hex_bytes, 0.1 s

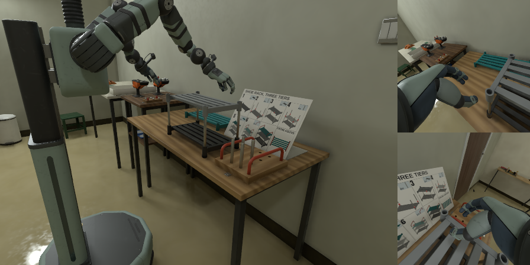R 134 148 1023, 36 86 35, 68 1 -74, 40, tips 13 13 104, 20 66 105, 5 65 106, -8 34 55. L -227 143 1236, 55 83 8, 14 1 -99, 40, tips 13 -13 104, 20 -66 105, 6 -65 106, -8 -34 55. Base. Camera 1147, 0 33 94, 100 -1 0

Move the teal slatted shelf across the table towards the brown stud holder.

8027FA8008008008008128008008008008008008008008008008008007FE7FA8008008008007DF8008008008008008008008008008008008008DE887819
